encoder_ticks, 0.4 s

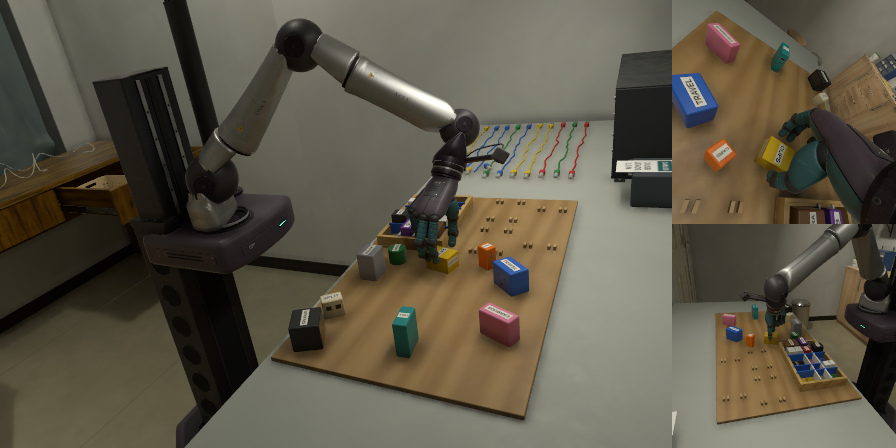R joints -22 46 -5 79 -27 79 135, 557 57 831, 0 0 -100, -29 -96 0, 54, tips 15 13 124, 24 81 126, 6 81 125, -10 40 66, -21 39 60. Torso joints 577. Base. Camera 861 -785 1300, -49 77 -40, 87 47 -17
1801,2569,1987,2943,1742,2947,3580,54,15,13,124,24,81,126,6,81,125,-10,40,66,-21,39,60,577,0,0,2048

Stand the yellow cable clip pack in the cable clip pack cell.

1800,2578,1985,2946,1742,2936,3586,54,16,12,124,24,81,126,5,81,125,-10,40,66,-21,39,60,577,0,0,2048
